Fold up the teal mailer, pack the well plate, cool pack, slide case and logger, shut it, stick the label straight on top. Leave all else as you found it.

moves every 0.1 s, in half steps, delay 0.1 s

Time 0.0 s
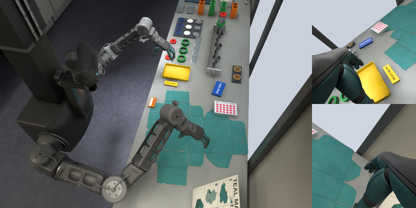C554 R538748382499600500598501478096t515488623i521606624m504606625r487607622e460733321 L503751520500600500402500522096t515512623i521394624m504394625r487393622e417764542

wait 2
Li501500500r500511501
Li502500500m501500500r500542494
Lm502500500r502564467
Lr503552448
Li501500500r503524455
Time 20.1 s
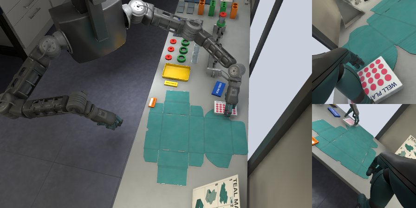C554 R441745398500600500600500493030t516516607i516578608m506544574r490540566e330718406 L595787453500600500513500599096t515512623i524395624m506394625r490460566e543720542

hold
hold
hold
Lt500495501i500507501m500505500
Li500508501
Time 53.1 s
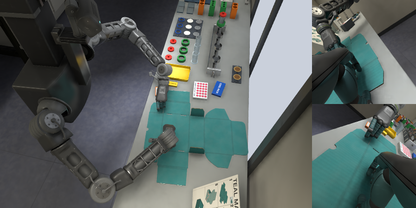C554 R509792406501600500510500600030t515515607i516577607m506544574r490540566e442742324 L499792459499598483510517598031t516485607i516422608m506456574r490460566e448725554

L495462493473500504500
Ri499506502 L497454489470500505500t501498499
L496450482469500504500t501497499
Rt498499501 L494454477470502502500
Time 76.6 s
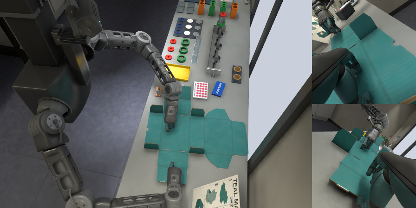C554 R515784352504595531510469594032t516514608i516578608m506544574r490540566e427736306 L512793428501600500509500600031t516485607i516422608m506456574r490460566e471729527

R499450542533498497500t500504499
R499456546535498498500t500503499
R499468545532500499500
R500474543530500498500 Lt497500500
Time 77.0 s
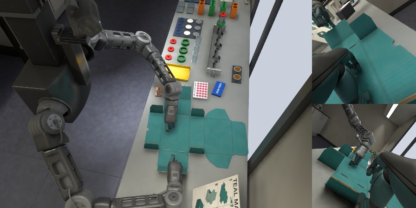C554 R515771360506584554509445583028t516519606i516578608m506544574r490540566e426739308 L512793428501600500509500600030t516484607i516421608m506456574r490460566e471729527

R500480543530500498500t500499500 Lt497500501
R500484534523500499500t500498501
R497490492495500502500
R493502444464500504500t501497501e498458465
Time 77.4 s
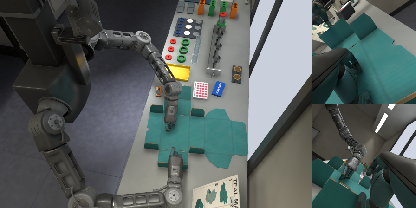C554 R516767368507574567508432573028t515518606i516578608m506544574r490540566e427741310 L512793428501600500509500600030t515484607i516421607m506456574r490460566e471729527

R490544410446500504500e496450460
R490588402441500506500t500499500 Lt497501501
R490606436447500506500
R494596477457498505500
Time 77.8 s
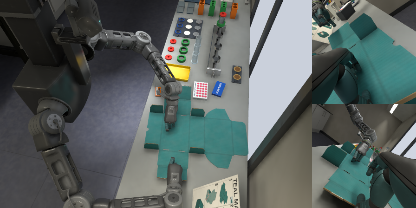C554 R514777351504592540510460591031t516516607i516578608m506544574r490540566e426734305 L512793428501600500509500600030t515484607i516421608m506456574r490460566e471729527

R498564504472498501500
R501528516484500501500
R502506535 Li499498501
R503492551 Lt497501501
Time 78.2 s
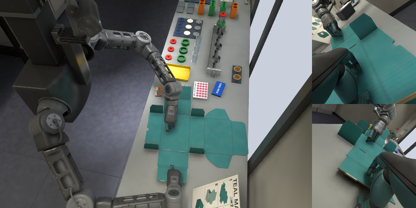C554 R514791349502598518510482598030t516516607i516578608m506544574r490540566e428735306 L512793428501600500509500600030t515484607i516421608m506456574r490460566e471729527

R503456551510500498500
R502418544519500498500e502488492
R502404539519500498500e503482490 Lt497502501
R502408544514500498500e507486495
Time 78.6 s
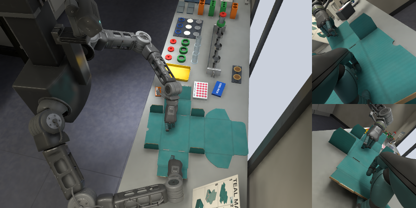C554 R515782360502597524510476597030t516516607i516578608m506544574r490540566e429735307 L512793428501600500509500600030t515484607i516421607m506456574r490460566e471729527

R502420553509500500500e514490503 Li499499502
R505432565502500501500e525490508
R506450580488500501500
R506466589479500502500
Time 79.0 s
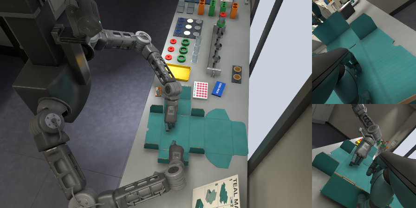C554 R516765372503595530510470595031t516516607i516578608m506544574r490540566e432732307 L512793428501600500509500600031t515485607i516422608m506456574r490460566e471729527

R506480593471500503500 Lt498501501
R507494591470500502500
R507506587470500501500 Li499497501
R504512574475500501500
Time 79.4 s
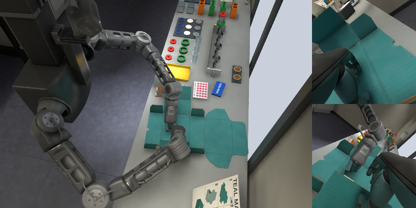C554 R518760391501599511510489599031t516515607i516578608m506544574r490540566e444729315 L512793428501600500509500600031t515485607i516422608m506456574r490460566e471729527

R503510547486500502500
R500500513
R496470478
R493438452
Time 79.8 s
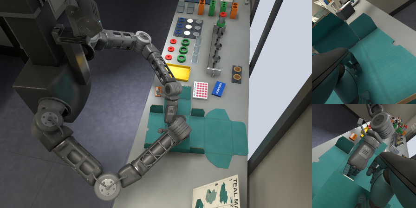C554 R519761400499600500510501599031t516516607i516578608m506544574r490540566e452727321 L512793428501600500509500600031t515484607i516421607m506456574r490460566e471729527

R493422440e488462462
R494426443
R496454464
R497484487
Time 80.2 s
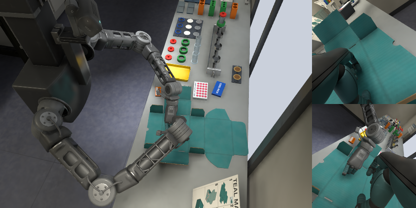C554 R518747390500600500510500599030t516516607i516578608m506544574r490540566e450721315 L512793428501600500509500600031t515484607i516421607m506456574r490460566e471729527

hold
hold
hold
Rt501498504i500503505m500500504 Li499498502
Rt503491512i502512514m499505523
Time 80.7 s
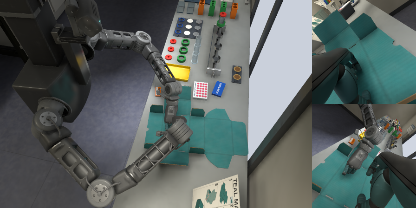C554 R518744389500600500510500599030t516516607i516578608m506544574r490540566e450721315 L512793428501600500509500600031t515484607i516421607m506456574r490460566e471729527

Rt500482516i503521516m499528544
Rt496478512i505522510m500551544
Rt498481505i505511504m501552527
Ri505503501m502537508
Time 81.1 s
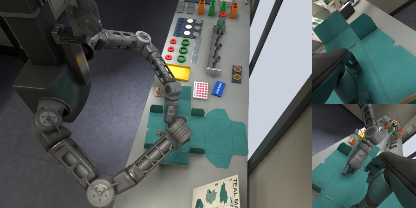C554 R518744389500600500510500599089t515492624i520604625m505588625r490540566e450721315 L512793428501600500509500600031t515485607i516422608m506456574r490460566e471729527

Rt501496499i503502500m501518500
hold
R501502498t499505501i501494500m500494499 L495520502
R519508494499500497500t499516501i500488501m500488500 L497506501
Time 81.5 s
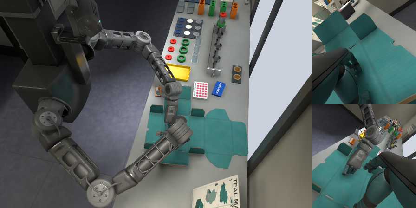C554 R518745389500600500510500599096t516489623i523603625m506604625r490540566e450721315 L512793428501600500509500600031t515485607i516422608m506456574r490460566e471729527

R539512491499500493500i500488500m500487500 L500490500t498502502
R549514492499500493500t500512500i500489500m500487501 L509482491499502502500
R551514493499500493500t500511500i500489500m500488500 L519478481500502500500t501500500i500499500
R554514492499500493500t500514500i500488500m500488500 L529486470t502499498i500501498
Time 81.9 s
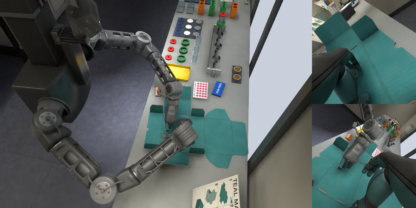C554 R528747387504600499510500599065t515506624i523587626m506587626r490540566e453721319 L513790426500600500510500599033t513486609i515420609m506456574r490460566e472728525

R552514491499500493500t500513500i500489500m500488500 L531498462i500502498
R550516490499500493500t500500499i501500500m500499500 L519512472
R550516490499500493500t500505499i500497499m500497499r500500499 L509520487i500501500
R548518493500500491500t500502500i500495500m500496500r500500499 L503526499
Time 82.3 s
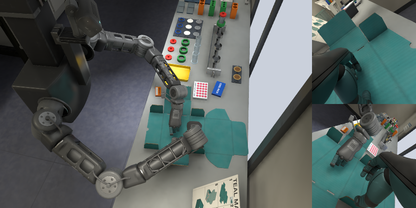C554 R538750384509600499510500599049t515515624i524580626m506579625r490540566e456720323 L518791420500600500510500599031t515485607i516421607m506456574r490460566e475729519

R546522494499500493500i500495500m500495500r500500499 L500526500
R535532493498502495500t500500501i500500501m500500501r500500501 L500526500
R522546496500500496500t501509499i500496499m500496499r500500499 L497534501
R509560496t500502500i500498500m500499500r500500501 L496536500t498500500
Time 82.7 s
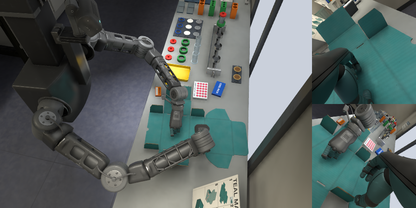C554 R547756384513599498511500599042t515518624i524576626m506575625r490540566e460720328 L519793420501600500510500600030t518484607i516422607m506456574r490460566e475730517

R500562496t500506499i500495499m500496499r500500499
R497540496t500497500i500501500m500501500r500500501e496510498
R497514496i500501500 Lt497500500
Lt496500500
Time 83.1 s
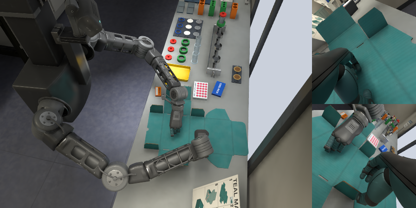C554 R548766384514599499510500599035t515523624i524572625m506573625r490540566e459724330 L519793420501600501510499600030t518484607i516422607m506456574r490460566e475730517

Li500499501
Lt495500501
Li500499502
R498500495 Lt494501501
Li499499502
R498498495 Lt493501501
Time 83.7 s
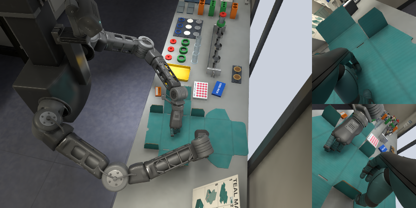C554 R548766383514599499510500599038t515520624i524573625m506574625r490540566e459724329 L519793420501600501510499600031t518485607i516422607m506456574r490460566e475730517

hold
hold
Lt492500500
R497518496t500504500i500496500m500496500 Li499498502
R500548496
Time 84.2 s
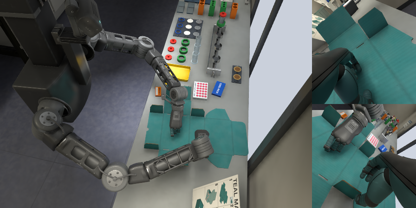C554 R548766383514599499510500599038t515521624i524573625m506574625r490540566e459724329 L519793420501600501509499600031t518485607i516423607m506456574r490460566e475730517

R502558496i500496500m500496500 L495536502t492500500i499497502
R501540498t500503500i500496500m500496500
R499522497t500503500i500496500m500496500
R497518496i500496500m500496500 Li499496502
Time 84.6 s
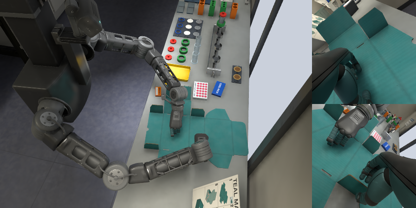C554 R549775383514599499510500599029t515525624i524569625m506569625r490540566e459727332 L519793420501600500509499600030t516484607i516423607m506456574r490460566e475731517

R497514496t499503500i500496500m500496500
R498508499t499503500i500496500m500496500 Lt493500501
R498502499t500503500i500495500m500496500
R498500499t500503500i500495500m500496500 Li499495503
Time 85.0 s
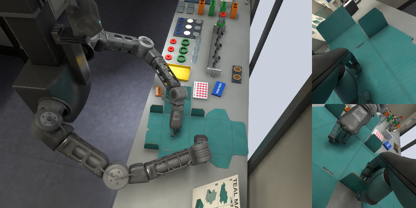C554 R549778383514599499510500599021t515528624i524564625m506564625r490540566e459728332 L519793420501600500509500600030t516484607i516423607m506456574r490460566e475731517

Rt500503500i500495500m500496500
R498500499t500503500i500495500m500496500
Rt500503500i500495500m500496500 Lt495501501
R498500499t500504500i500495500m500496500 Lt496502501i499495503
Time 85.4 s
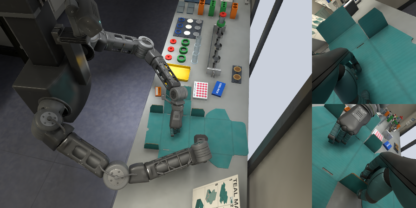C554 R549778383514599499510500599012t515531624i524558625m506559625r490540566e459728332 L519793420501600500509500600029t514484607i516422607m506456574r490460566e475731517

Ri500495500m500496500 Li499494503
R498500499t500504500i500496500m500496500 Lt498502501
R494496499t500504500m500496500 Lt499502501
R486492502500500496500t499500500m500501500 Lt500503501
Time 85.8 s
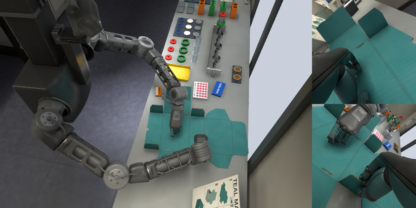C554 R549777384514599499510500599003t515535624i524552626m506554625r490540566e459728332 L519793420501600500510500600029t513484607i516423607m506456574r490460566e475731517

R475488501499500493500t501507498i499495498m500498499r500500499 Li498493503
R463484501498500490500t502514495i498492497m499495497r500500497 Lt500503501
R458484503499500488500t503519493i497490496m499492496 Lt501503501
R450488506499500488500r500500497 Li498493503
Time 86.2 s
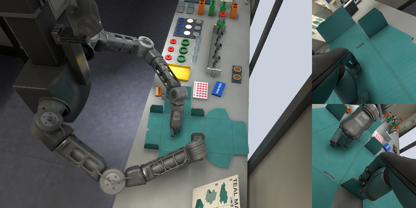C554 R545775384519598498510500599000t515537624i524551626m506552624r490540565e454729327 L519793420501600500510500600030t513484607i516422607m506456574r490460566e475731517

R447494506497500487500t503518493i497489495m500493497r500500497 Lt501503501i498493503
R442502508497500487500 Lt501503501i498493503
R440512507499498488500t504519493r500500497e458506460
R442520508499498488500i496490496r500501497 Lt501503501i498493503
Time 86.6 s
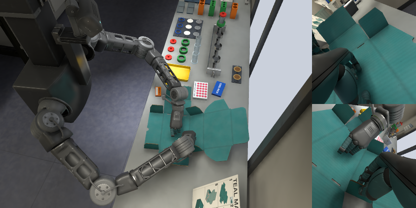C554 R534773386530595496511500599000t513537624i525550625m506550623r490540561e443732316 L519793420501600500510500599031t515484607i516422607m506456574r490460566e475731517

R445530506499500488500
R450544506500500491500t506520492m499495498r500501497
R460546504500500496500
R475540501499498497500 Lt501502502
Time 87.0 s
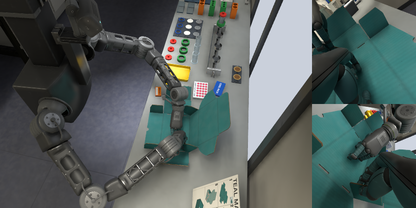C554 R527777388539592496511500599000t513537624i523550625m506550623r490541558e437734311 L519793420501600500510500599031t515485607i516421608m506456574r490460566e475731517

R498516495498498504500i497488495r500501499
R523484485500500513500
R540466483501500516500t504518493m500494497r500501499
R541474485500500513500
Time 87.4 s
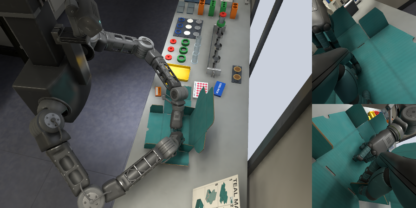C554 R526778387537593497510500600000t515538623i524551626m505551624r490542556e437734312 L519793420501600500510500599031t515484607i516421607m506456574r490460566e475731517

R533486492501500512500
R530488493502500510500
R523490494499500506500 Lt502503501
R511494497 Li499495503
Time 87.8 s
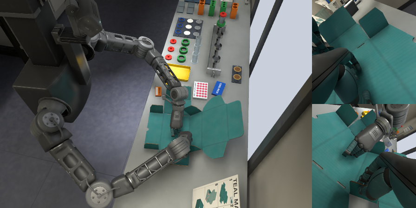C554 R534774385528596498510499600000t515538624i524550626m506551625r490543556e445732317 L519793420501600500510500599031t515484607i516421607m506456574r490460566e475731517

hold
hold
Rt503514495i498491497m500494497
R496498498500500500500t501505499i499497499m500498499 Lt502503501i498495503
Rt500499500i500501500m500501500
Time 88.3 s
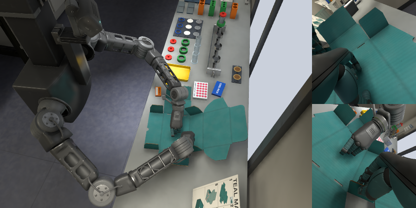C554 R536773385527596497510500599000t516537624i524550626m507551625r490543556e446731318 L520793420501600500510500599031t516484607i516421608m506456574r490460566e475731517

Rt500497500i500506501m500504500
Rt500496499i500508501m500506500 Lt502503501
Rt500483500i500518500m500518500r500498504 L488536505501500503500i498495503
Rt500485500i500518499m500518500r500497506
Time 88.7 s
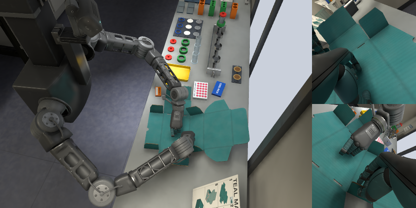C554 R536772385527596497510500599008t515533624i524557627m506556625r490543556e446731318 L520793420501600500510500599031t516485607i516421608m506456574r490460566e475731517

Rt500490500m500514500r500498508
hold
Rr500500504 Lt502503501
hold
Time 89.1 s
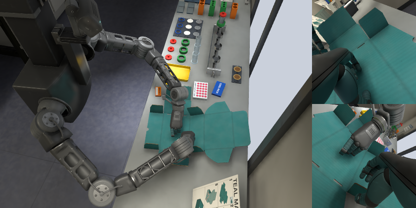C554 R536773385527596497510500599038t515521624i524573625m507573625r490540565e446731318 L520793420501600499511500599031t516485607i516421608m506456574r490460566e475731517

Rr500500502
R496496498 Li499495502
R496464498
R492432498
R476430499501500503500 Lt501503501
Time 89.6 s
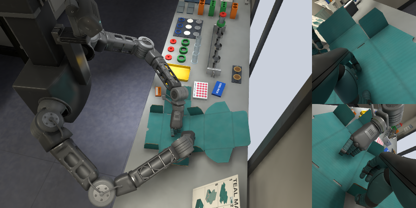C554 R536767385528596497510500599038t515521624i524573625m507573625r490540566e447728317 L520793420501600500511500599031t516485607i516421608m506456574r490460566e475731517

R452448502500500504500 Li498496502
R423470505500500509500e472486463
R398488506501500512500e459490457
R386498507502500514500
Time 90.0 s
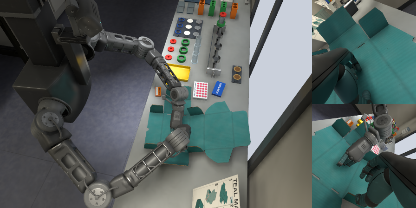C554 R527757386525597497510500599038t515521624i524573625m507573625r490540566e444726312 L520793420501600500511500599031t516485607i516421608m506456574r490460566e475731517

R384504507502500514500
R391514507501500512500
R400524507502500510500
R409536507
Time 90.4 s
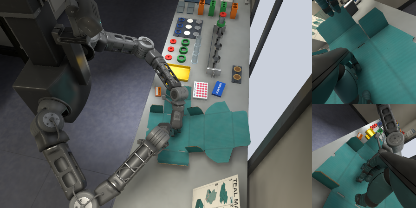C554 R503758388516599498510500599038t515521624i524573625m507573625r490540566e433725303 L519793420501600500511500599031t516485607i516421608m506456574r490460566e475731517

R423542505
R452530502 Lt500503501
hold
R496502500
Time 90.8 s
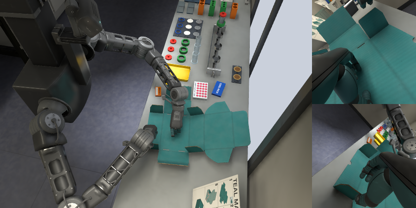C554 R488765389514599499510500599038t515521624i524573625m507573625r490540566e423726299 L519793420501600500510500599031t516485607i516421608m506456574r490460566e475731517

hold
R496506500t500504500i499495500m500496500 Li499496502
R496532500
R493558501i500494500m500496501
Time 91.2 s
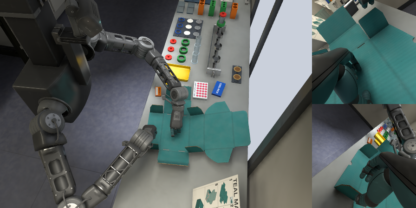C554 R487766390514599499510500600036t516521624i524572625m507572625r490540566e423726299 L519793420501600500510500599031t515485607i516421608m506456574r490460566e475731517

R493552501t499503501i500495500m500496501 Lt500502501
R494530499i500495500m500495500
R496520498t500503501i500494500m500494500
R496520498t500506500i500494500m500494500
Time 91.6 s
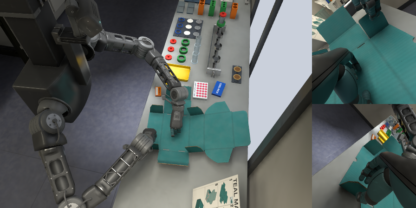C554 R487775390514599499510500600026t515525625i524565626m506567626r490540566e422729299 L519793420501600500510500599031t515485607i516421607m506456574r490460566e475731517

Rt500506500i500494500m500494500
R496504500t500506500i500494500m500494500
Rt500506500i500494500m500494500 Li499497502
Rt500506500i500494500m500494500
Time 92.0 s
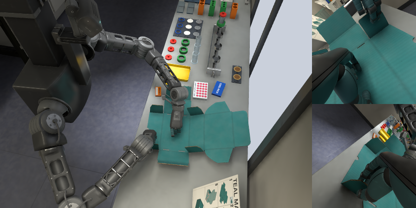C554 R487777390514599499510500600010t515532625i524557626m507558626r490540566e421730300 L519793420501600500510500599031t515485607i516421607m506456574r490460566e475731517

Rt500506499i500494499m500494499
Rt500506499m500495499
Rt500503499i500498499m500499499 Lt499502502
R496500500t501510497i498495498m499497498r500500499
